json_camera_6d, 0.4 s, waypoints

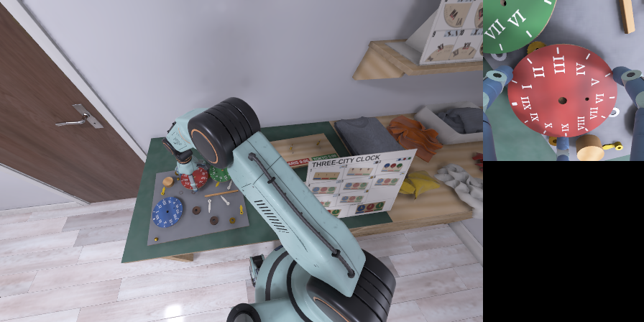R -233 75 786, 0 57 82, -68 60 -42, 126, tips 0 -73 147, 61 36 147, -60 33 147. Base. Head -7 56. Camera 733, 0 -56 -83
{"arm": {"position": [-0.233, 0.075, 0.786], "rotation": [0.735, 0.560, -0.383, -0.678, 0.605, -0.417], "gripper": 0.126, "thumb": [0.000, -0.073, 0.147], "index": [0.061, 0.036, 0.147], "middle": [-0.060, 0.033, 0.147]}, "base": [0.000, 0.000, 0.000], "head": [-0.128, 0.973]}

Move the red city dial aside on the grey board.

{"arm": {"position": [-0.233, 0.076, 0.786], "rotation": [0.736, 0.559, -0.382, -0.677, 0.605, -0.419], "gripper": 0.133, "thumb": [0.000, -0.078, 0.147], "index": [0.065, 0.038, 0.147], "middle": [-0.063, 0.036, 0.147]}, "base": [0.000, 0.000, 0.000], "head": [-0.128, 0.973]}
